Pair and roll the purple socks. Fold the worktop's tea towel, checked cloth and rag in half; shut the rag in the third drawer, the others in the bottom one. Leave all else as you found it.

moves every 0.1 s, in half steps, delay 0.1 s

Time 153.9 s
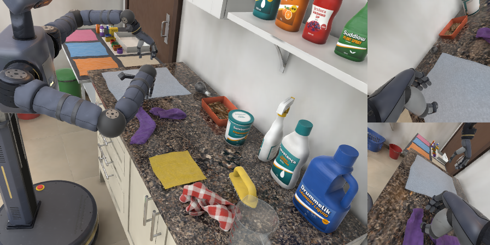C534 R471680549500600504491496600035t515522624i521571625m504571625r487572622l472574609e456645447 L467662634500600500400500494045t515483624i521424625m504423625r487423622l472422609e368630659

R517492490510534500500
R519492490510534500500
R521494490513534499500
R521494490513536499500
R519496490511536498500
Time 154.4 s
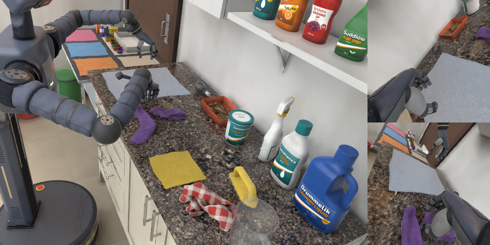C534 R477678547503599514523485596035t515522624i521571625m504571625r487572622l472574609e454646439 L467662634500600500400500494045t515483624i521424625m504423625r487423622l472422609e368630659

R518498492509536496500e493500478
R518500492507534496500
R518498494507534496500
R518502494507534496500
R520504494505532495500
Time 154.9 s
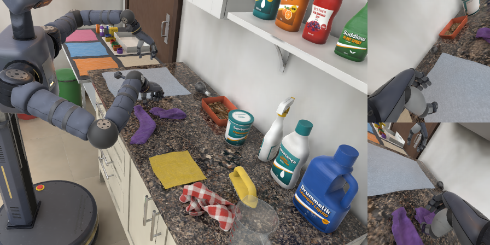C534 R481678545512597519549478584035t515522624i521571625m504571625r487572622l472574609e453647436 L467662634500600500400500494045t515483624i521424625m504423625r487423622l472422609e368630659

R520506494505532495500
R519508496505532495500
R519508498506532493500
R519510498506534493500
R519512496506534493500
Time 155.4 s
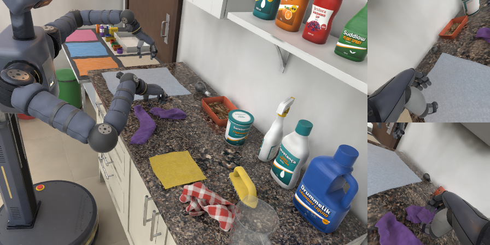C534 R487680544522596519570470565035t515522624i521571625m504571625r487572622l472574609e452653438 L467662634500600500400500494045t515483624i521424625m504423625r487423622l472422609e368630659

R521514497506532493500e500520518
R521516499506532491500
R521516499506530491500
R513510499503520495500
hold
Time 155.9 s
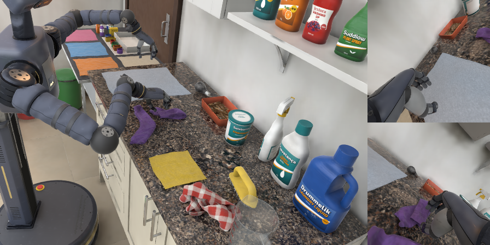C534 R493683543534593517583462540035t515522624i521571625m504571625r487572622l472574609e452659444 L467662634500600500400500494045t515483624i521424625m504423625r487423622l472422609e368630659

hold
hold
R502508500499498504500
R506516501496500507500
R506520499496500509500
R506520499496500509500
